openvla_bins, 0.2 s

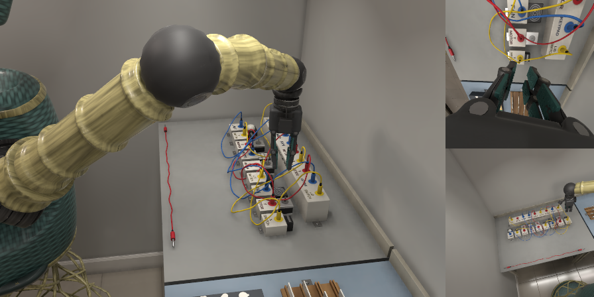R 159 30 1113, -1 92 40, 99 5 -9, 24. Base. Camera 810, 1 -86 -51

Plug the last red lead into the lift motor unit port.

90 132 124 91 117 125 55 128 128 128
